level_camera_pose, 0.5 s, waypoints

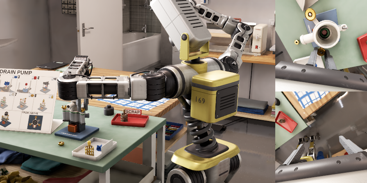R 259 345 2044, 0 100 0, 74 0 68, 110. L -243 566 1714, -3 100 3, 82 1 58, 23. Base. Camera 704, 0 27 96, 100 0 0
R565586761500600500574500568110 L439642678497600503582501558023 B500500500

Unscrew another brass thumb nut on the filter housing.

R564586761 L439642679497600503512497599000
